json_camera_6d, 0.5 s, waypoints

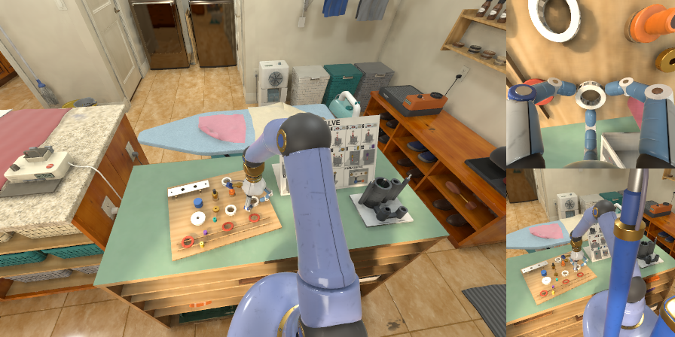R 3 136 893, 0 70 72, 40 -66 64, 47, tips 0 -31 133, 27 16 133, -27 16 133. Base. Camera 750, 0 -69 -72
{"arm": {"position": [0.003, 0.136, 0.893], "rotation": [-0.915, -0.286, 0.284, 0.403, -0.656, 0.638], "gripper": 0.047, "thumb": [0.000, -0.031, 0.133], "index": [0.027, 0.016, 0.133], "middle": [-0.027, 0.016, 0.133]}, "base": [0.000, 0.000, 0.000]}

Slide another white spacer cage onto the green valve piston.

{"arm": {"position": [0.003, 0.136, 0.893], "rotation": [-0.915, -0.286, 0.284, 0.403, -0.656, 0.638], "gripper": 0.035, "thumb": [0.000, -0.029, 0.132], "index": [0.021, 0.012, 0.132], "middle": [-0.020, 0.011, 0.133]}, "base": [0.000, 0.000, 0.000]}
